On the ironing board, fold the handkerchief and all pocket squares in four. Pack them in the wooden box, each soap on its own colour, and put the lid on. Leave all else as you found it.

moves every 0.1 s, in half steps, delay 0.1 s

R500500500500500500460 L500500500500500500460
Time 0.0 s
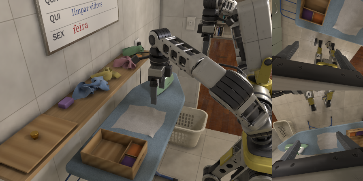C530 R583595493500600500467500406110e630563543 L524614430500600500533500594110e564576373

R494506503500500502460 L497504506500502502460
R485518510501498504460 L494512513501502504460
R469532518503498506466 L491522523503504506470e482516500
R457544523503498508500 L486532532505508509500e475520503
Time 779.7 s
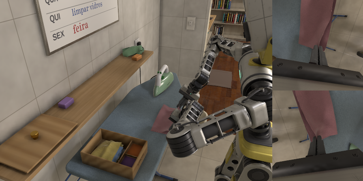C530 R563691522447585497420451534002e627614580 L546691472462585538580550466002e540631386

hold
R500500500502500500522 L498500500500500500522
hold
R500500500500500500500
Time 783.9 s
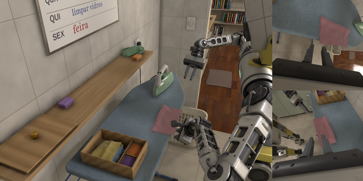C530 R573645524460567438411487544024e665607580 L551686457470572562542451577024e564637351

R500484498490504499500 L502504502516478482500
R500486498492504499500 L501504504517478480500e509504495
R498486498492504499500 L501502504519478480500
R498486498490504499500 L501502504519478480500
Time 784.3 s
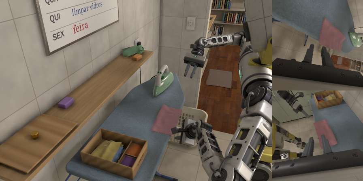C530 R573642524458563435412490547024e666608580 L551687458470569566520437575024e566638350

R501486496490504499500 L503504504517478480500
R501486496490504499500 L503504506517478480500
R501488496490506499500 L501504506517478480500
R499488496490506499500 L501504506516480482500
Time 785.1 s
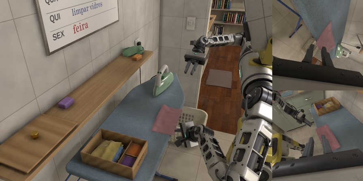C530 R573636522455555430415498553024e668608579 L552688460467561572478421558024e572644349

hold
hold
hold
L499502504500502502520
L501506508502504502500
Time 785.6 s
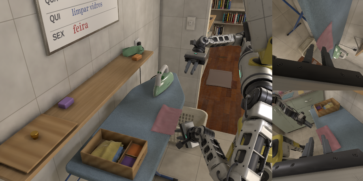C530 R573636522454553429416500554024e668608579 L552689460466560572474420554024e574645349

L503512510504508503500
L504516513504510503500
L502516514506510503500
L500518516508510503500
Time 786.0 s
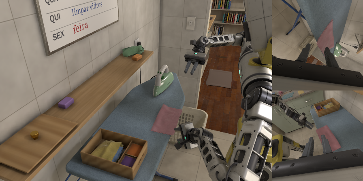C530 R573636522454554429416500554024e668608579 L553691463469558575478419554044e574647350

L496522514508512503500
L494522513508512503500
L492518513508510503500
L492514515508510503500
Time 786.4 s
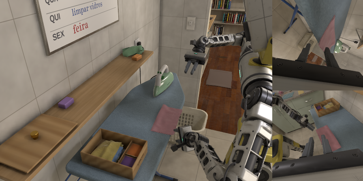C530 R573636522454554429416500554024e668608579 L552695466474553581484415551044e573648352

L491510519508510501500
L491508521506510501500
L493504525504508501500
L494500527502504500500
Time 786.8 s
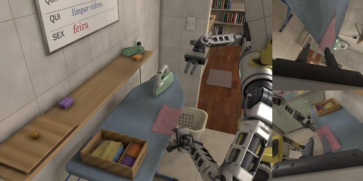C530 R573636522454554429416500554024e668608579 L550698470480548585489412547044e570649355

L495494522
L496490516
L499484508
L500480502
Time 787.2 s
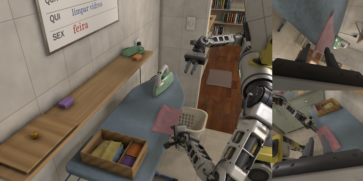C530 R573636522454554429416500554024e668608579 L549697475481547586490412546044e567650359

L500484498
L502488498
hold
L498498500
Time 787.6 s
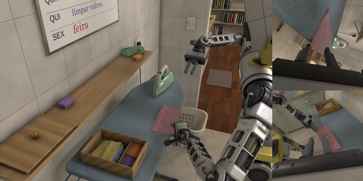C530 R573636522454554429416500554024e668608579 L549693475481547586490412546044e566649358

hold
L500500500
L500500500500500500495
hold
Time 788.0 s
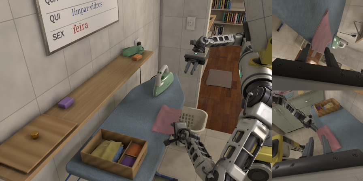C530 R573636522454554429416500554024e668608579 L549693475481547586490412546044e566649358

L500502498500500500495
L500504498
L501506496500500500495
L501506496
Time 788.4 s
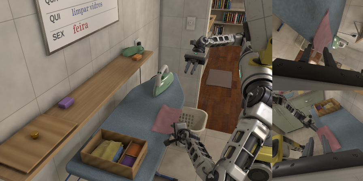C530 R573636522454554429416500554024e668608579 L549693475481547586490412546035e566649358

L501506496500500500495
L500504498
L498504498500500500495
L498502500
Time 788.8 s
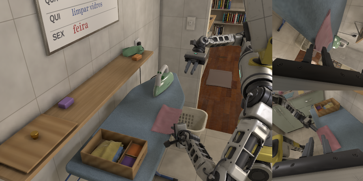C530 R573636522454554429416500554024e668608579 L549694474481547586490412546025e567649357

L500500500500500500495
hold
L500500500500500500495
hold
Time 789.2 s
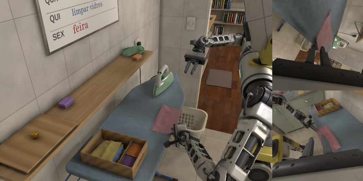C530 R573636522454554429416500554024e668608579 L549695474481547586490412546015e567649357

L500500500500500500497
hold
L500500500500500500497
hold
